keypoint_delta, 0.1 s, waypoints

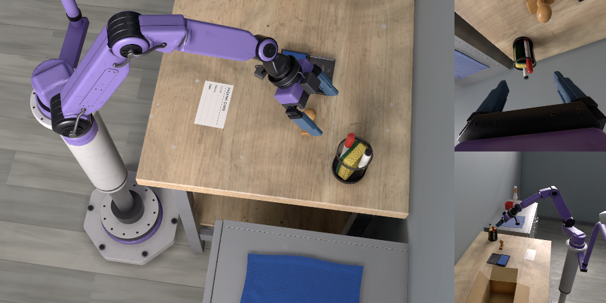R 171 1162 599, 61 75 -26, 39 0 92, 94. Camera 2242, -3 92 40, 100 3 0

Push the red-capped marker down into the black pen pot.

done
